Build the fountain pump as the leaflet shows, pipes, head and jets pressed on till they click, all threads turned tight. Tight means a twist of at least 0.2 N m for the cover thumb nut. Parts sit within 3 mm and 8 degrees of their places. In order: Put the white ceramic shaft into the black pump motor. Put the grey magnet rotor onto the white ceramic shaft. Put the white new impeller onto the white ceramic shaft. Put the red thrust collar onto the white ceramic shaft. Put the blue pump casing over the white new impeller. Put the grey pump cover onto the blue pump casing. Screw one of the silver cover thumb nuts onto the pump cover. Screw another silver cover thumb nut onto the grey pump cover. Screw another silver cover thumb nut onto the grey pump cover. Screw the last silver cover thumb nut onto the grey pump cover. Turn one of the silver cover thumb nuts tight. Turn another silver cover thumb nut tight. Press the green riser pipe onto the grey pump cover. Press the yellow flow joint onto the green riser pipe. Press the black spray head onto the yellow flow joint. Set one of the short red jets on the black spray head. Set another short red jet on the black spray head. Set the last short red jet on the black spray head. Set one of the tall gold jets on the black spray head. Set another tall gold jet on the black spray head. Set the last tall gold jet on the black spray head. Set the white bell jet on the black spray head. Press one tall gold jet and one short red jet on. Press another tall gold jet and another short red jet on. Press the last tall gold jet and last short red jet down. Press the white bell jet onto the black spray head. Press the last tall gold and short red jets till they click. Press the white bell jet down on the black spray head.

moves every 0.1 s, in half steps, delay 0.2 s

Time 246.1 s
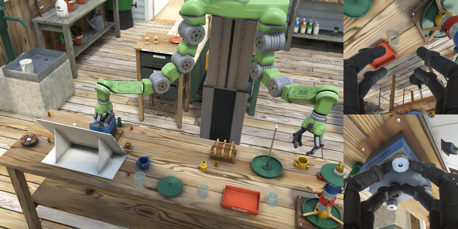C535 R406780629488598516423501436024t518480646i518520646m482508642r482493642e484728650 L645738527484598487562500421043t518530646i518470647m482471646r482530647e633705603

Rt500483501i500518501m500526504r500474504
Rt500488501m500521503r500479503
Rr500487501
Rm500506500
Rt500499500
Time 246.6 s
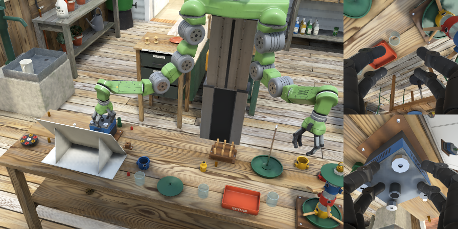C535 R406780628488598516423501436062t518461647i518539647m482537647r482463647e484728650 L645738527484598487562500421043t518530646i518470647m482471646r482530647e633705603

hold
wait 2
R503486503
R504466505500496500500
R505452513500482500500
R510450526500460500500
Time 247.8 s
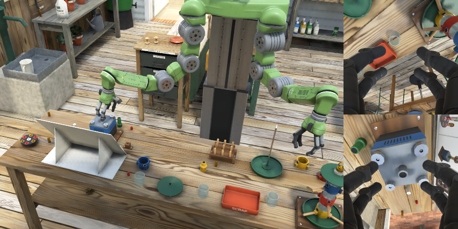C535 R411769639480598505474500403063t518460647i518540647m482540646r482460647e492730657 L645738527484598487562500421043t518530646i518470647m482471646r482530647e633705603

R518504547502428499500
R516504547502428499500
R516504547500428500500
R517504545500428500500
R517506545500428500500
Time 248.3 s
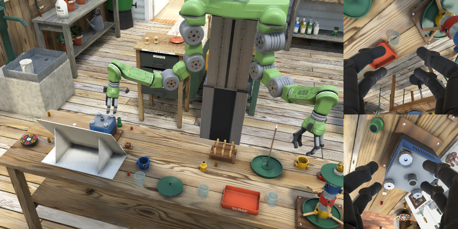C535 R415770650481598493534500406063t518460647i518540647m482540646r482460647e499731665 L645738527484598487562500421043t518530646i518470647m482471646r482530647e633705603

R515524544502432499500
R513556540502436499500
R512578530500450500500
R507588519500472500500
R504580511500486500500
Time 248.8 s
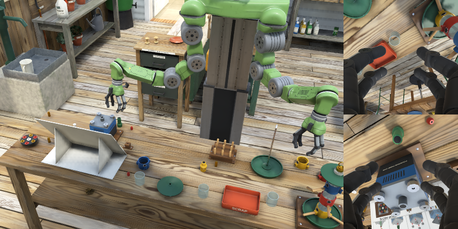C535 R419783660489598483583500444063t518460647i518540647m482540646r482460647e502733669 L645738527484598487562500421043t518530646i518470647m482471646r482530647e633705603

R502556506501492502500
R501532504
hold
hold
hold
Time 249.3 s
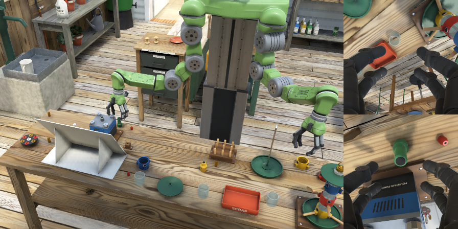C535 R419795661489598483586500448063t518460647i518540647m482540646r482460647e503736669 L645738527484598487562500421043t518530646i518470647m482471646r482530647e633705603

hold
hold
hold
R500502500
hold
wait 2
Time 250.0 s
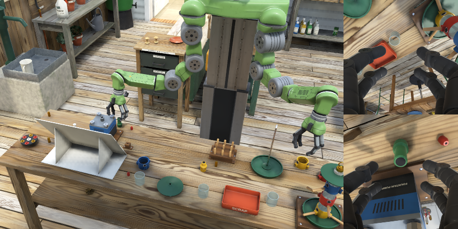C535 R419795661489598483585501448063t518460647i518540647m482540646r482460647e503736669 L645738527484598487562500421043t518530646i518470647m482471646r482530647e633705603

R501516502499500498500t500506500i500494500m500494500r500506500
R501534502t500511500i500489500m500489500r500511500
R501540502t500512500i500488500m500488500r500512500
R501536502t500512500i500488500m500488500r500512500
R501526502t500513500i500487500m500488500r500512500
R501516502t500512500i500487500m500488500r500513500
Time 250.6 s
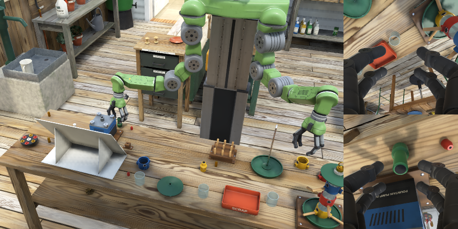C535 R419802661490598483585500448041t518472647i518529647m482529647r482471647e502737669 L645738527484598487562500421043t518530646i518470647m482471646r482530647e633705603

R503508501t500505498i500492498m500493498r500508498
Rt500519492i500473488m500473488r500527488
Rt500529484i500460476m500461477r500539476
Rt500535479i500454468m500460472r500540471
Rt500532480i500456470m500469478r500531477
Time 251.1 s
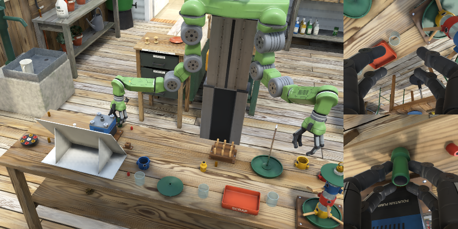C535 R419805661490598483585500448015t518485646i518516646m482506641r482494641e502737669 L645738527484598487562500421043t518530646i518470647m482471646r482530647e633705603

R501496502t500529483i500459473m500472481r500528481
R501478502t500527485i500461476m500475484r500526483
R500458500t500526486i500462477m500476485r500525484
R499432498t500525487i500463478m500476486r500524485
R497410497i500463479m500477486r500523486
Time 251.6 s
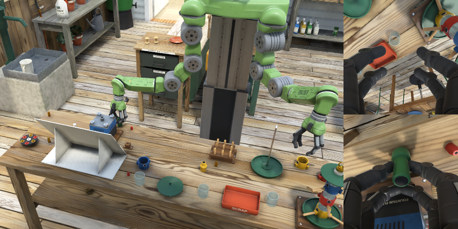C535 R419801661490598483585500448014t518486645i518516645m482505641r482495641e502737669 L645738527484598487562500421043t518530646i518470647m482471646r482530647e633705603

R496394495t500524487i500464479
R495386493t500524488i500465480m500478487r500522487
R495382493t500523488i500466481m500479487
R491386488m500479488r500521487
R474408465
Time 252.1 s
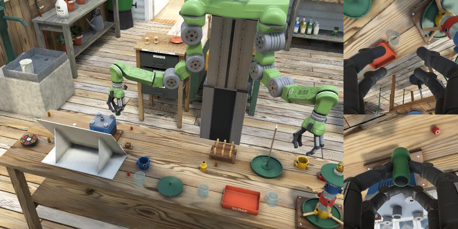C535 R418776659489598483585501448014t518486645i518516646m482505641r482495641e499730669 L645738527484598487562500421043t518530646i518470647m482471646r482530647e633705603

R455436440t500523489i500467482r500521488
R442468422
R436494413t500522489m500480488r500520488
R443514419i500468483m500481489
R455524434i500469484m500482490r500519489
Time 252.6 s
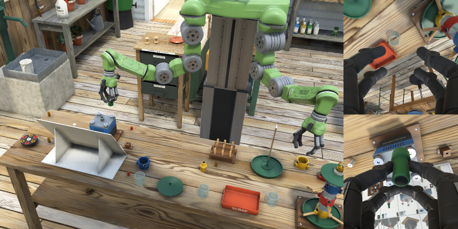C535 R407758645490598484585500448015t518485646i518516646m482505641r482495642e484721663 L645738527484598487562500421043t518530646i518470647m482471646r482530647e633705603

R471526458t500521490
R484520476r500518490
R495512491
hold
Ri500470485m500483491
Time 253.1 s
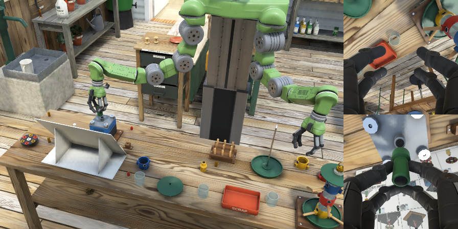C535 R398764631491598484585499448015t518485646i518516646m482505641r482495642e477720658 L645738527484598487562500421043t518530646i518470647m482471646r482530647e633705603

hold
R503500503
R506508510
R509514518499500503500
R512514519t500520491i500471486m500484491r500517491
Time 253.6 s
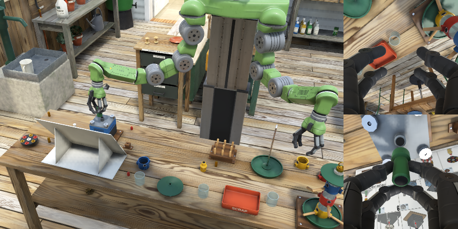C535 R398765632490598483585500448015t518485646i518516646m482505642r482495642e478721658 L645738527484598487562500421043t518530646i518470647m482471646r482530647e633705603

R511512517
R506512510
R503510503r500516491
R503510501t500519491i500472486m500485492
R503510501i500473487m500486492r500515492
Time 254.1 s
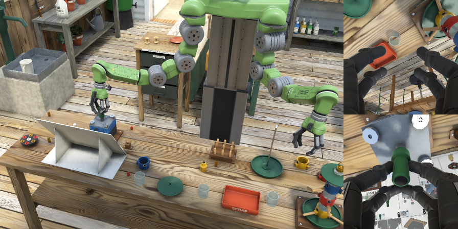C535 R400769635489598483585500448015t518485646i518516646m482505642r482495642e480724660 L645738527484598487562500421043t518530646i518470647m482471646r482530647e633705603

R501514502t500518491
R501518502
R503524503
R505526502497500499500
R505520502
